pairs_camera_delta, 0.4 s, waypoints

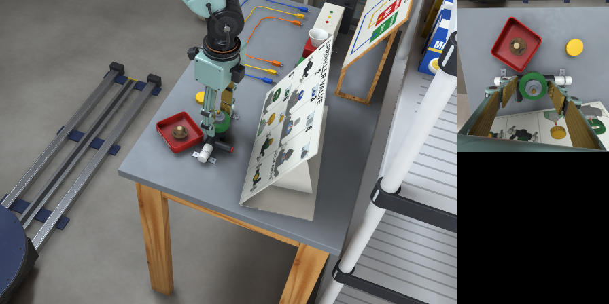R -30 -94 1368, -5 63 78, 50 -66 57, 80. Camera 1083, 6 -63 -78

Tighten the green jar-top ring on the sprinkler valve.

position x=+0 y=+0 z=+0 rotation rx=+2.2 ry=-23.8 rz=-29.5
